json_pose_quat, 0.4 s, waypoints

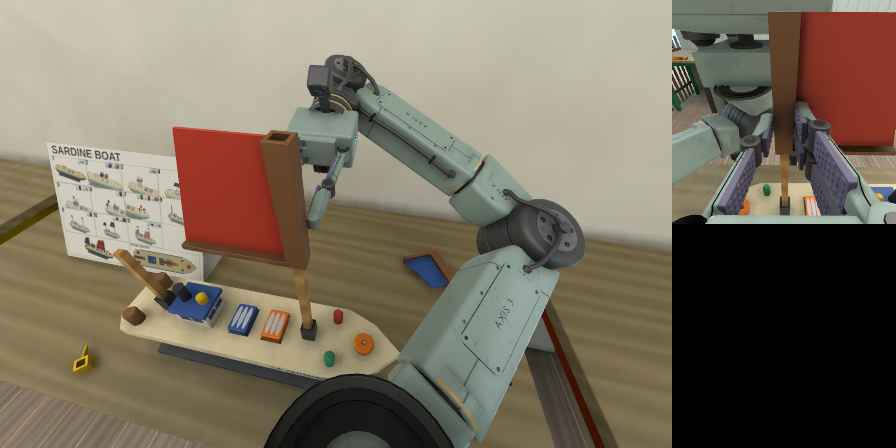R 422 96 1163, -97 -2 -23, -2 100 0, 21. Base. Head 12 44. Camera 236 17 1333, 70 15 -70, 21 -98 0
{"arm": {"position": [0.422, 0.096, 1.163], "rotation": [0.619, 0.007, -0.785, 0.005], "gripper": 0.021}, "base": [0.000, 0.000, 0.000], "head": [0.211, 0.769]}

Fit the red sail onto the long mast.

{"arm": {"position": [0.421, 0.099, 1.056], "rotation": [0.618, 0.007, -0.786, 0.004], "gripper": 0.000}}
